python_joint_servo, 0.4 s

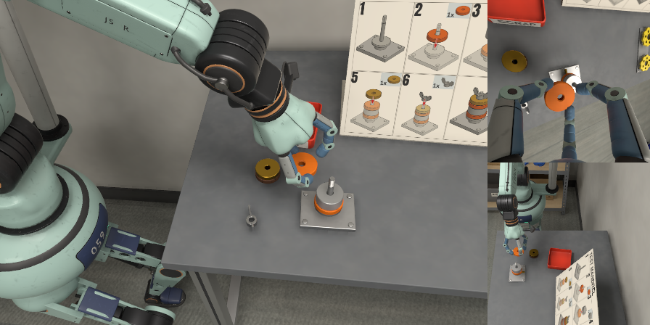R joints 1 5 103 16 40 27, 519 33 139, 38 16 -91, 75 -63 20, 45, tips 0 -36 146, 18 11 143, -29 19 146. Torso joints 155. Base. Camera 511 -375 624, -16 62 -77, 99 14 -9
arm.servo_j([0.020, 0.082, 1.793, 0.275, 0.694, 0.468])
arm.gripper.move(0.045)
arm.move_thumb(0.000, -0.036, 0.146)
arm.move_index(0.018, 0.011, 0.143)
arm.move_middle(-0.029, 0.019, 0.146)
torso.move(0.155)
base.move(0.000, 0.000, 0.000)

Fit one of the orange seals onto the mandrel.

arm.servo_j([0.073, 0.111, 1.755, 0.301, 0.702, 0.422])
arm.gripper.move(0.030)
arm.move_thumb(0.000, -0.025, 0.143)
arm.move_middle(-0.021, 0.005, 0.142)
